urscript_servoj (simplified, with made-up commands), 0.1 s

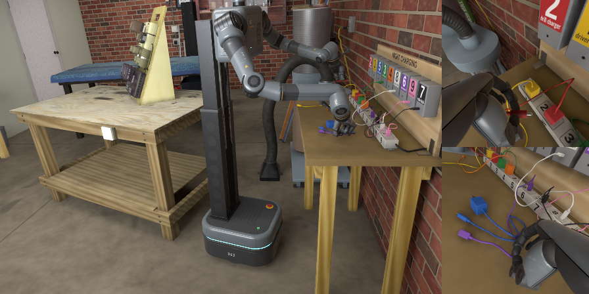R joints 24 25 -24 72 68 -68 -34, 553 -149 884, -30 16 -94, 60 80 -6, 0, tips 18 45 108, 25 57 109, 6 45 64, -14 43 56. L joints 3 65 -25 109 29 -78 139, 525 437 1001, 39 -24 -89, 6 -96 28, 0, tips 16 -34 108, 25 -54 109, 6 -45 63, -14 -43 56. Torso joints 836. Base. Camera 655 -1567 1438, -40 83 -39, 91 41 -8
right: servoj([0.4269, 0.4422, -0.4251, 1.2623, 1.1799, -1.1874, -0.5962])
right: rq_move(255)
right: set_thumb([0.018, 0.045, 0.108])
right: set_index([0.025, 0.057, 0.109])
right: set_middle([0.006, 0.045, 0.064])
right: set_ring([-0.014, 0.043, 0.056])
left: servoj([0.0480, 1.1291, -0.4449, 1.9105, 0.5079, -1.3587, 2.4297])
left: rq_move(255)
left: set_thumb([0.016, -0.034, 0.108])
left: set_index([0.025, -0.054, 0.109])
left: set_middle([0.006, -0.045, 0.063])
left: set_ring([-0.014, -0.043, 0.056])
set_torso([0.836])
set_base([0.000, 0.000, 0.0000])

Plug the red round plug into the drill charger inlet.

right: servoj([0.4284, 0.4396, -0.4260, 1.2535, 1.1808, -1.1839, -0.6023])
right: rq_move(254)
right: set_thumb([0.021, 0.061, 0.097])
right: set_index([0.024, 0.042, 0.099])
right: set_ring([-0.013, 0.042, 0.057])
left: servoj([0.1246, 1.0943, -0.3872, 1.7763, 0.6028, -1.4872, 2.5130])
left: set_thumb([0.019, -0.046, 0.102])
left: set_index([0.024, -0.043, 0.102])
left: set_ring([-0.013, -0.043, 0.056])
set_torso([0.839])
set_base([0.000, 0.000, -0.0004])
